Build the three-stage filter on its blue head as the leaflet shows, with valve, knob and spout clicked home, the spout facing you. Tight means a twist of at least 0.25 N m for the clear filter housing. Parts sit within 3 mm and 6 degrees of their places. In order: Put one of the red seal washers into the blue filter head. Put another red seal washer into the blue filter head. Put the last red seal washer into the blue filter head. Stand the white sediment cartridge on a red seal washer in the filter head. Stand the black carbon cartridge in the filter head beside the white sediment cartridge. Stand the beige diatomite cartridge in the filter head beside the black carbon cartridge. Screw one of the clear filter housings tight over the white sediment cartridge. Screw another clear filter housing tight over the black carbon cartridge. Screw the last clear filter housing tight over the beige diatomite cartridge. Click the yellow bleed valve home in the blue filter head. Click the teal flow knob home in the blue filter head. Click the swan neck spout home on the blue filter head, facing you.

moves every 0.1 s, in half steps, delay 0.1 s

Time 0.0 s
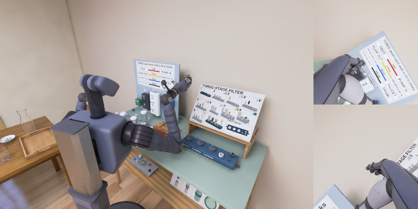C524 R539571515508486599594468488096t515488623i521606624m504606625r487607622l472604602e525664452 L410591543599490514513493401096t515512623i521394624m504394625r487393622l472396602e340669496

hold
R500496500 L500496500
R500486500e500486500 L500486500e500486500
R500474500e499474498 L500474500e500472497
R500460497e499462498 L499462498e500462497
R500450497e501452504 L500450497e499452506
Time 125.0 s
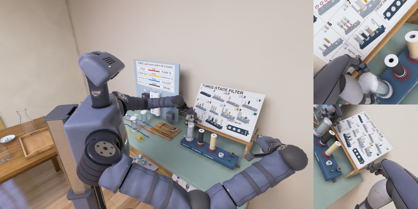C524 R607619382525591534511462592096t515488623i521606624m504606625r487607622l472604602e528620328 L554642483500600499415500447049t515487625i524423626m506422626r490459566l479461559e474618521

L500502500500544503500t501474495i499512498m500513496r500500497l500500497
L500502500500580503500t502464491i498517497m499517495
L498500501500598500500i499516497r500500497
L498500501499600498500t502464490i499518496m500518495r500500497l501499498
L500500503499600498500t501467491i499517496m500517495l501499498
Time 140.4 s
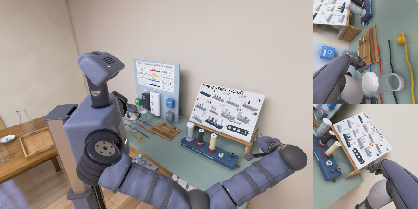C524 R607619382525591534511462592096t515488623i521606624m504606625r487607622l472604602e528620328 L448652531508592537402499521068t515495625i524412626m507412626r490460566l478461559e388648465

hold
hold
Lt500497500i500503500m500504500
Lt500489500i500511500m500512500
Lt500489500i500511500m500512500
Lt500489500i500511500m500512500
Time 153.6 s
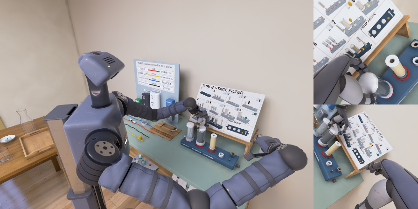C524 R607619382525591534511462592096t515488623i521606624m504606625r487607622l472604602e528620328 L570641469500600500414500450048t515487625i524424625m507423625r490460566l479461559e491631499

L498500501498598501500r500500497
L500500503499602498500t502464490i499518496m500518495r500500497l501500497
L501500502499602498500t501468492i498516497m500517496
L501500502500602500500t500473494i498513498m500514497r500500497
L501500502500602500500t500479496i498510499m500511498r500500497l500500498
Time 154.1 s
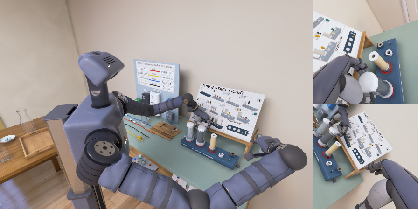C524 R607619382525591534511462592096t515488623i521606624m504606625r487607622l472604602e528620328 L570641469500600500405499530045t516484624i524425625m506424625r490460561l479461555e483627510

L501500502498602501500t499484497i499507499m500508498l500500498
L503500503498602501500t498488498i500505499m500506498r500499497l500499498
L503502503498602501500t497491499i500504499m500505499
L503502500500602500500t497490499i499506499m500506499
L503500500500594500500t497484498i499509499m500509498r499498499l500499500
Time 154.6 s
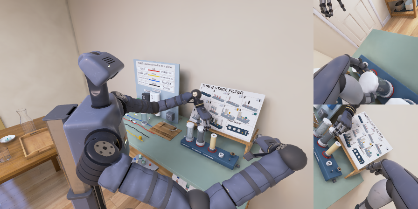C524 R607619382525591534511462592096t515488623i521606624m504606625r487607622l472604602e528620328 L570641469499600500466499594047t517485624i524423625m506423625r491459557l479460552e493620506

L503500500500560500500t498475495i499513498m500513497r499498500
L503500500500524500500t499470493i498515497m500515496l500499500
L503500500500506500500i498515497r500499499l500499499
Lt498472493i498514497
L503500500t498475495i498513498m499513497
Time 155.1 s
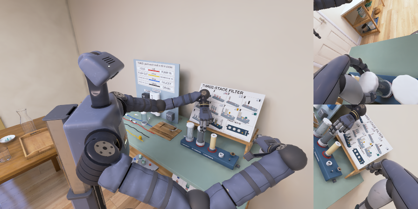C524 R607619382525591534511462592096t515488623i521606624m504606625r487607622l472604602e528620328 L569641469500600500511500599045t516484624i524424625m507424625r490457557l478459552e502614500

Lt498482497i499510499m500510498
L503500500500502500500t499494499i499503499m500503499
Lt500501500i500499500m500499500
Lt500502500i500498500m500498500
L503500500500496500500t500503500i500497500m500497500
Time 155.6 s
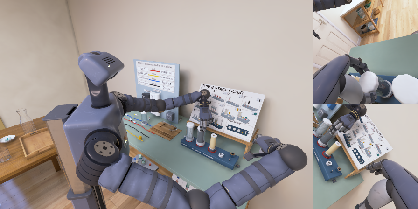C524 R607619382525591534511462592096t515488623i521606624m504606625r487607622l472604602e528620328 L570641469500600500512500599049t517486624i524423625m507422625r490457556l478458551e502614500

L503500500500486500500t500504500i500496500m500496500
L500500500500472500500t499505500i499494500m500494500r500502503l501502503
L497500500500444500500t499503500m500496500r500502506l501502506
L498500501500418500500r500501504l500501504
L498500501500406500500t499500500r500500503l500501502
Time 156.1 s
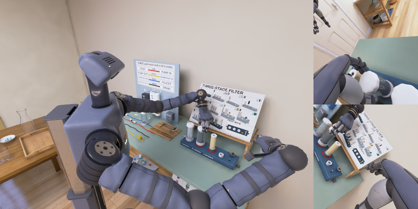C524 R607619382525591534511462592096t515488623i521606624m504606625r487607622l472604602e528620328 L570641469500600500481500598060t516491625i524416625m507416625r490459560l479460555e498617503

L497498500500404500500r500500502l500500502
L499498498500402500500
L500500497500402500500r500500502
L500500497499402498500r500500502l500500502
L500500500497402500500r500500502e497524487
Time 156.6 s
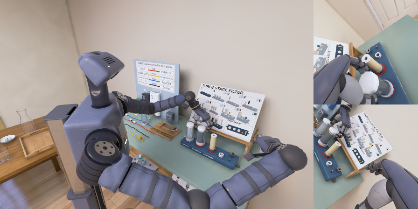C524 R607619382525591534511462592096t515488623i521606624m504606625r487607622l472604602e528620328 L570641469500600501412499547060t515491625i523416625m507416625r490459563l478460557e484624511

L500500500498402501500r500500502
L502500499500402500500t500496500i500504500m500504500r500501502l501500501
L502500499501402502500t500495500i500505500m500505500
L499500498501408502500m500505500
L500498500501442502500t500496500i500505500m500505500
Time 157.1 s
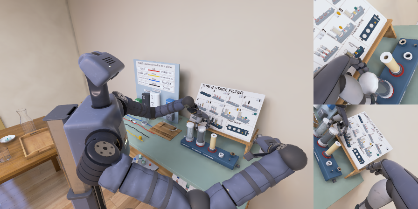C524 R607619382525591534511462592096t515488623i521606624m504606625r487607622l472604602e528620328 L570641469500600499408500462053t515488625i523419625m507420625r490460566l479461559e488630504

L500500500t500501500i500501500m500501500
L500500500501502502500t500491499i500505500m499505499r500500499l500500499
L498500501500512500500t502477496i499510499m499511497r500500497l500500497
L500500500500544500500t503464491i499516497m499517495
L500502500500580500500i499515497r500500497
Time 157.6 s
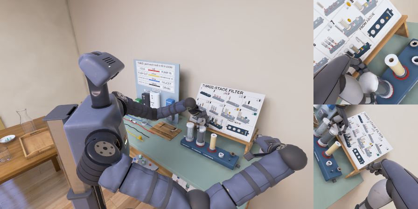C524 R607619382525591534511462592096t515488623i521606624m504606625r487607622l472604602e528620328 L570641469500600500412500453046t516485624i523424625m506423625r490460564l479461558e491630500

L500502500500598500500t502464490i499518496m500518495r500500497l501499498
L501500502498602501500t501466491i499516497m500517495r500500497l501499498
L501500502498602501500t501470493i499514497m500515496r500500497l501499498
L501502502499602498500t500476495i499511498m500512497r500500497l500500498
L501502502499602498500t499482497i499508499m500509498l500500498
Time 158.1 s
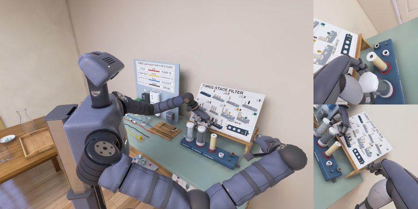C524 R607619382525591534511462592096t515488623i521606624m504606625r487607622l472604602e528620328 L570641469499600500408499538045t516485625i524425625m506424625r490460560l479460555e484626510

L501502502500600500500t499486498i499505499m500506499r500499497l500500498
L501502502500602500500t498490498i499504499m500505499l500500498
L501502502498602501500t498491499i499504500l500499498
L503502500498602501500t498488499i499505500m500506499r499499499
L503500500500596500500t498489499l500499500
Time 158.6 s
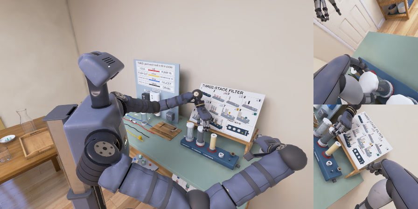C524 R607619382525591534511462592096t515488623i521606624m504606625r487607622l472604602e528620328 L570641469500600500474499597047t516485624i524423625m506423625r491459557l479459551e493620507

L503500500500564500500t499496500i500502500m500502500r500500501l500500501
L503500500500528500500t500501500i500499500m500499500r501501501l500501501
L503502500500506500500t499502500i500498500m500498500
L501502502500496500500t498504500i500497500m500497500
L500500500501486502500t499504500i500496500m500496500
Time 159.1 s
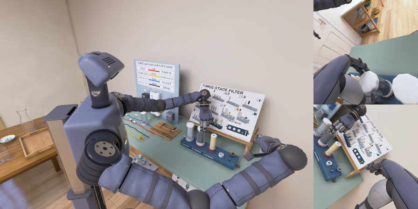C524 R607619382525591534511462592096t515488623i521606624m504606625r487607622l472604602e528620328 L570641469501600500511500599051t517487625i524421626m506421626r491460558l478460552e502614500

L500500500501472502500t499504500i500494500m500495500r499501502l501501502
L499500498500444500500i500496500r499499505l501502503
L498500501500418500500r499499505l500501505
L497500503500406500500t499500500r500500504
L498500501499404498500r500501503l500500502
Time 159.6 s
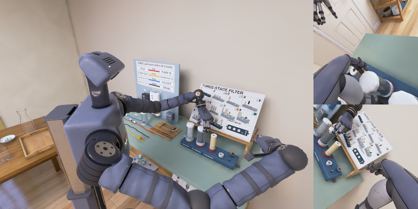C524 R607619382525591534511462592096t515488623i521606624m504606625r487607622l472604602e528620328 L570642469499600501464499593060t516491625i524416626m506416626r490459562l479461556e494619506

L499500498499402498500r500500502l501500502
L500498497497402500500r500500502
L500498497498402501500
L500500497500402500500r500500501l500500501
L500500497500402500500
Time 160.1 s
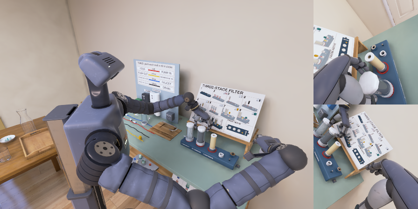C524 R607619382525591534511462592096t515488623i521606624m504606625r487607622l472604602e528620328 L570641469499600500405499531060t515491625i524416626m506416626r490460565l479461559e483625512

L500502500500402500500t500497500i499503500m500504500
L500500500500402500500t500491500i499509500m500505500
L500500500500408500500t500496500i500504500m500505500
L500500500501442502500t500496500i500505500m500505500
Lt501494499i500502499m500503499
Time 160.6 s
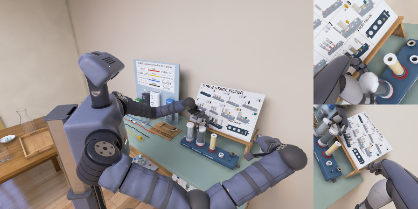C524 R607619382525591534511462592096t515488623i521606624m504606625r487607622l472604602e528620328 L570641469501600499414500449051t514487625i524422626m506421626r490460566l479461559e490629503

L500500500501500502500t502480496i499510498m500509497r500500498l500499498
L500500500500512500500t503468492i499515497m499514496r500500497l501500497
L500500500500546500500t503465491i499516497m499516496
L501500502501580502500t503464490i498519496m500518495r500500497l501499498
L501500502501598502500i498518496r500500497l501499498
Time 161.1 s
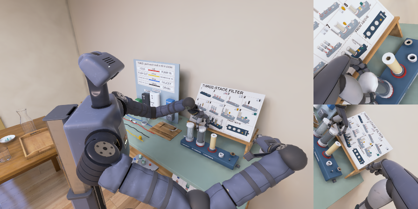C524 R607619382525591534511462592096t515488623i521606624m504606625r487607622l472604602e528620328 L570642469500600500406500466045t515484624i524424625m506423625r490460563l479461557e489629503

L500500503498602501500t502468492i498516497m500515496l500500498
L501500502497602500500t501474494i499512498m500512497r500500497l500500498
L501500502497602500500t500480496i499509499m500509498l500500498
L501500502500602500500t499485498i499507499m500506499r500499497l500499498
L501500502500602500500t499489498i499505499m500505499l500499498
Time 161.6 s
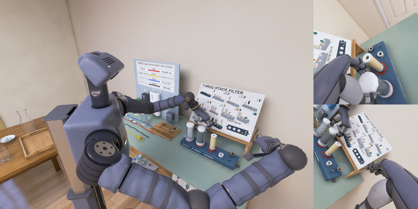C524 R607619382525591534511462592096t515488623i521606624m504606625r487607622l472604602e528620328 L570642469499600500416499554046t516485624i524424625m507424625r490460559l479460553e483624512

L501502502499602498500t498491499i500504500m500504500
L501502502497602500500t498489498i500505499m500504499r499499499l500499499
L501500502498604501500t498483497i499508499m500507498
L503500500500598500500t499475495i498513498m499512497r499498499
L503500500500562500500t499470493i498515497m499515496
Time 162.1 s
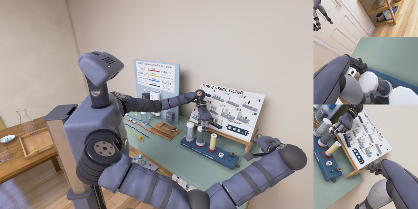C524 R607619382525591534511462592096t515488623i521606624m504606625r487607622l472604602e528620328 L570642469500600500492500600047t516485624i524423625m507423625r490459557l478459552e496617505

L503500500500524500500t499469493i498516497
Lt498471493r500499499
Lt498473494i499514498m500513497
L503500500t499480496i499510498m500510497
L503500500500502500500t500493499i500504499m500504499
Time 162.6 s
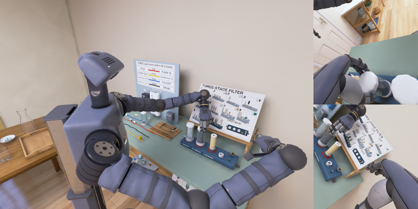C524 R607619382525591534511462592096t515488623i521606624m504606625r487607622l472604602e528620328 L569642469500600500510500599046t515484624i524424625m506423625r490457556l478458551e501613501

L503500500500504500500t501501500i499499500m500499500r500501500
L503500500500502500500t500502500i500498500m500498500
L502500499500496500500t500503500i499497500m500497500
L502500499500486500500t499504500i500496500m500496500
L500500500500472500500t499506500i500494500m500495500r500501504l500501501
